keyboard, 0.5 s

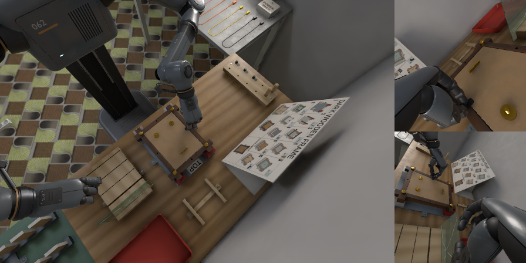R -285 558 23, 2 100 0, 97 -1 23, 9, tips 17 28 108, 25 64 109, 6 44 75, -13 40 66. L -6 720 291, 1 100 -6, -43 6 90, 0, tips 17 -39 123, 25 -59 125, 6 -41 121, -14 -43 56. Base. Camera 805, 4 94 34, 100 -4 0

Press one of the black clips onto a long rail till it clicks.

R> x1 L> f5 e1 middle 0 1 0
